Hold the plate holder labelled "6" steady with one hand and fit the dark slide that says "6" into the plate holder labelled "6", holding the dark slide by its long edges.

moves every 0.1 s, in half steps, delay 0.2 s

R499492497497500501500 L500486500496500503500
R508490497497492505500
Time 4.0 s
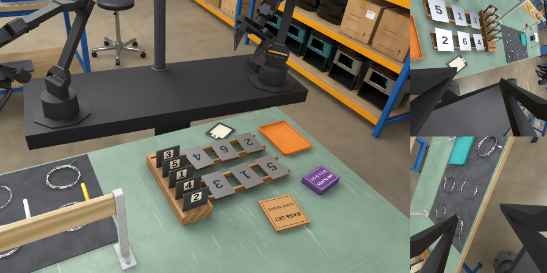C538 R358659460507576436413536534066 L543631528461575446410457506066

R523488499499480511500
R550488499501464519500
R576492497504446527500
R595496496506434532500 L503496499503490506500
R604502496506426535500 L504514497514476512500
R607506495506422535500 L510532498526452523500
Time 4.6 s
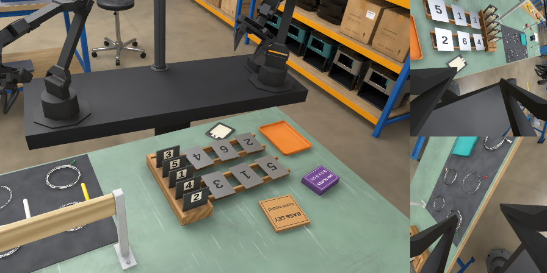C538 R366660461512580441405527518066 L543631528461575446410457506066

R608506496505422534500 L516548499539430534500
R611506495505422534500 L521554502543414543500
R615504497502422535500 L523552503546406547500
R619504497499422536500 L523550503543402547500
R621504498497422535500 L525548504541400546500
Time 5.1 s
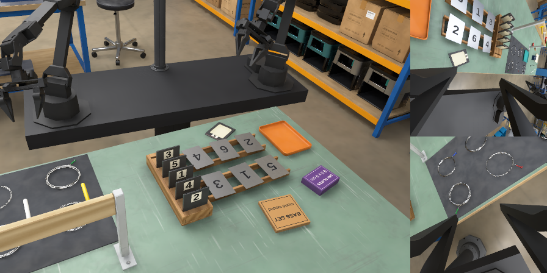C538 R386663461520586454405506470066 L545637528467579449427444461066

R625506498496422534500 L527548505539398546500
R626508501496422534500 L529548506538396545500
R627508504496420534500 L527550505534396543500
R627508508494420533500 L527552505532394542500
R628506511494420533500 L528552503530394541500
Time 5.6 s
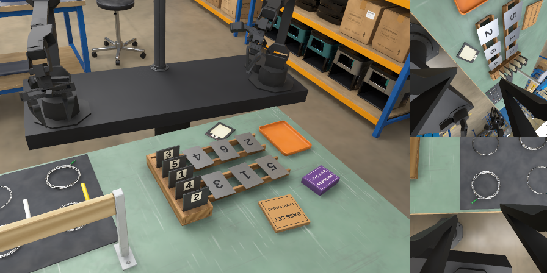C538 R408666461520592465433487427066 L550647529476584452491449414066

R630506514492422532500 L527550505528394542500
R632506515492422532500 L528548503526394541500
R633510518490424531500 L528546503522394539500
R633514522489424530500 L528544503522392536500
R632518524489424530500 L527546505520392535500
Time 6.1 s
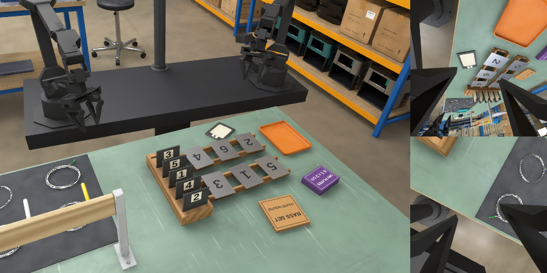C538 R432669464516595472482475405066 L555657530485589456565476428066

R633518527487424529500 L526548507518392534500
R633516527487424529500 L525550509515390535500
R637514527485424528500 L526550507514390534500
R638512530485424528500 L526550507510388532500
R638512534483424527500 L526550507508390531500
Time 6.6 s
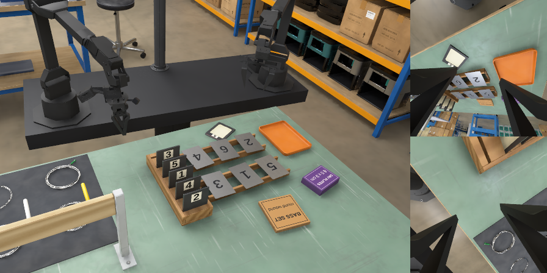C538 R455673469510596472535471411066 L560666532494592461600504493066

R636512542482426526500 L526548507507390529500
R634512546480426526500 L523542508505402525500
R633512548480428526500 L521534507503416520500
R634512550478428525500 L516524504501442514500
R633512552478428525500 L510514503
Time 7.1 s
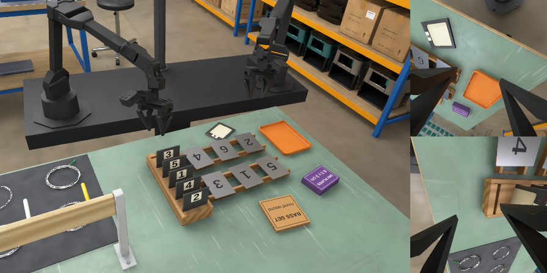C538 R480677476506594467578475443066 L564675534502594465575521562066

R631512556477428522500
R630512557477430522500
R628510563475430521500
R626510566474432520500
R613506564475438518500
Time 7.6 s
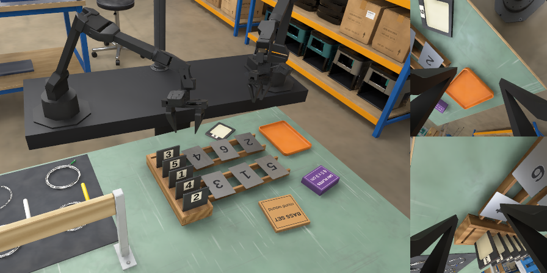C538 R504682485508590458599486490066 L566677534504594467561524576066

R595504557477450513500
R567498540483464507500
hold
R522486509
hold
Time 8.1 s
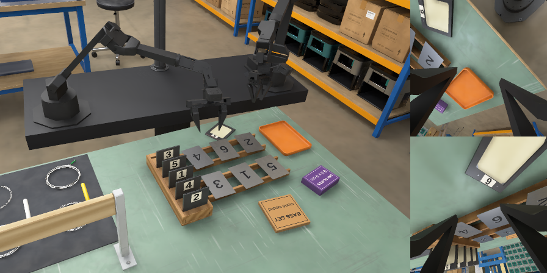C538 R522686496514585450596500527066 L566677534504594467561524576066

hold
R513486498497498496500
R518490491496498495500
R525498484494498495500
R530504477492498494500 L502498496
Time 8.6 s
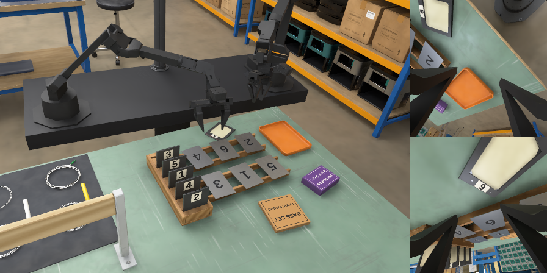C538 R524686496515584449596500529066 L566677534504594467561524576066

R529508475492498494500
R525512475
R520510479496498495500
R516506482
R513498484
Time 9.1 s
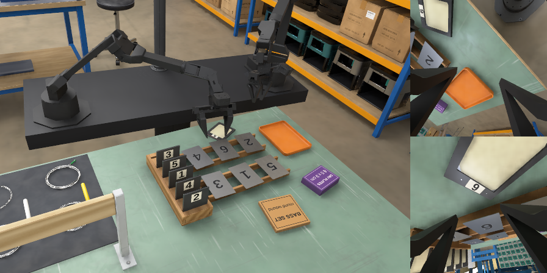C538 R527691493516583446595501530066 L566677534504594467561524576066

hold
R509486491
hold
hold
R511482492
R513480489497498494500
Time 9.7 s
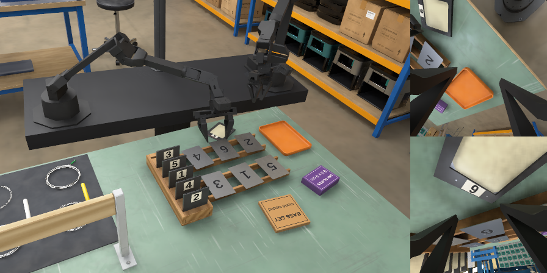C538 R528693492516583446595501530066 L566677534504594467561524576066

R516482483
R517484477
R515474476497500492500
R509456478499500488500
R506446480499498488500
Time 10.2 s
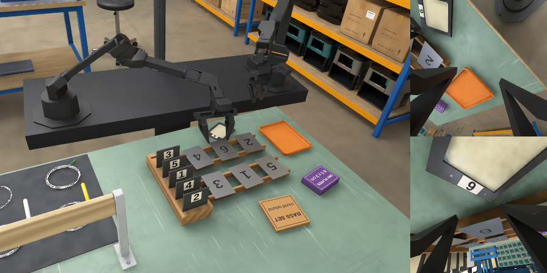C538 R529694490517582446595500531066 L566677534504594467561524576066

R504446484498492490500
R504444484498484490500
R506440485498478490500
R507440486498478490500
R508440489498480490500
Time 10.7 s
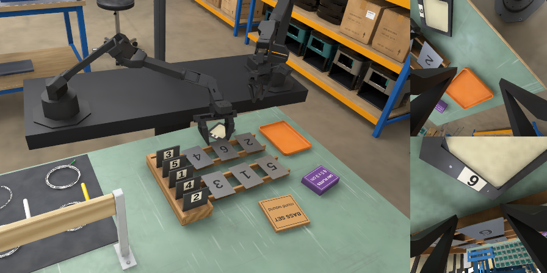C538 R529695488521582447593501537066 L566677534504594467561524576066

R507440490498486487500
hold
hold
R509434496
hold
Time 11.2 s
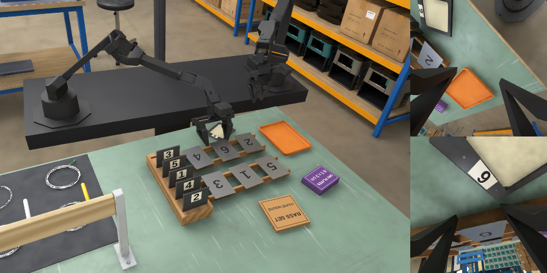C538 R529696487525582449589501545066 L566677534504594467561524576066

R507448495500498491500
R506470492502500496500
R506480492504500500500
R506482492508500502500
R508486493508500502500
R508486493509500500500
hold
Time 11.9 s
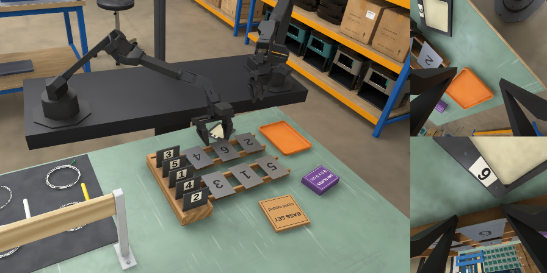C538 R529695487524584452589501546066 L566677534504594467561524576066

hold
R506484492500502496460
R506484492499502497460
R506484492499502497490
R506484492499502497490
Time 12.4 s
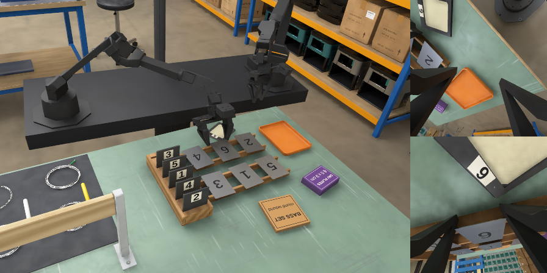C538 R529695487523586455588501547064 L566677534504594467561524576066

R506476492498502495490
R508444497497500489500
R508412502496498486500
R500398509494490490500
R488388514494480495500
R481390515491466500500
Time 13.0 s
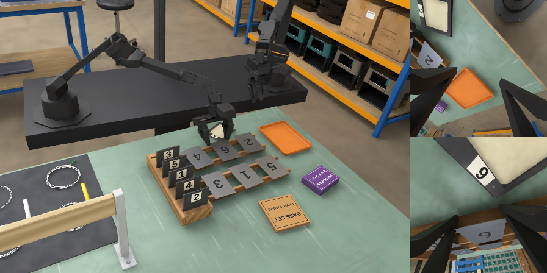C538 R529695487522586455588502547064 L566677534505594467561523576066

R475400509492454503500
R472414501494442503500
R468422492496436503500
R465430484496434503500
R464434483495434504500
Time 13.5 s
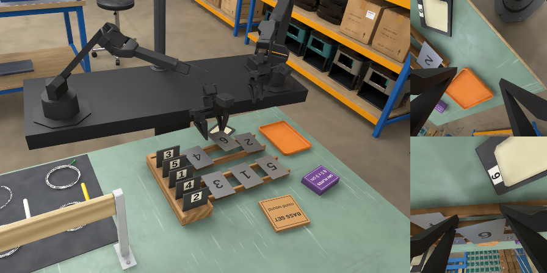C538 R524687489527587459571511569064 L566677534505594467561523576066

R465434481495434504500
R465434481497434505500
R463436480497434505500
R462438482499436506500
R462440482498436508500
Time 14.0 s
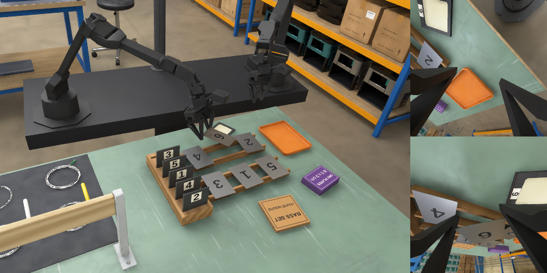C538 R516685487533591473530517594064 L566678534505594467561523576066

R464438483496436507500 L497496494
R467434481497436505500 L482496484495500502500
R471434478497434505500 L462498469
R471456478500436509500 L438506454
R474472480501438512500 L421516445494502503500
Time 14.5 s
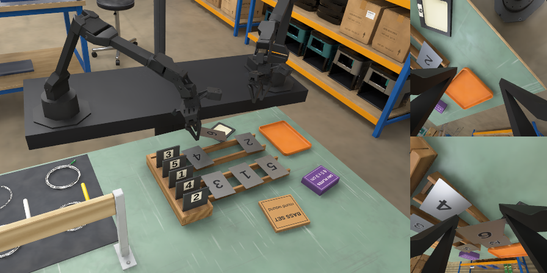C538 R509684484531594488483518597064 L566678534505594467561523576066

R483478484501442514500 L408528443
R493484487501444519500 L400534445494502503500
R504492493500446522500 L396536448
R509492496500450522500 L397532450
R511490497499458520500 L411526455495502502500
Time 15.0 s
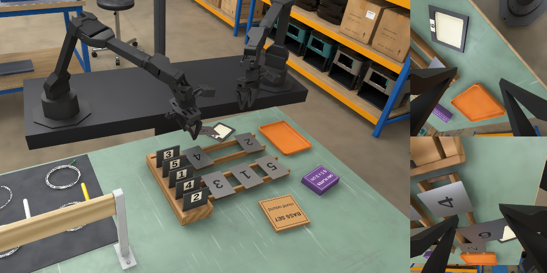C538 R504682482521598500442512581064 L551684526504594466560525576066

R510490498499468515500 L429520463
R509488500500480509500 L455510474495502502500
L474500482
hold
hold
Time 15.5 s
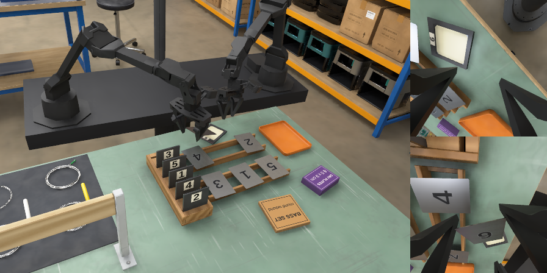C538 R504683481507600504424503565064 L538690520504594465561526575066

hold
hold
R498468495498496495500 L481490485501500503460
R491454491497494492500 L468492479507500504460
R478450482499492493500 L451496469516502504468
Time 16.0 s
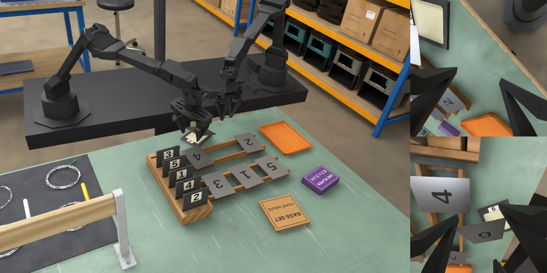C538 R504683481506600505424502564064 L537690519504594465561526575066

R468446474499492493500 L438498463520502504500
R467440473500492491500 L427502459524502506500
R473440479500492491500 L423506457526500507500
R482444486 L429508458523500508500
R490448493 L442510460521500507500
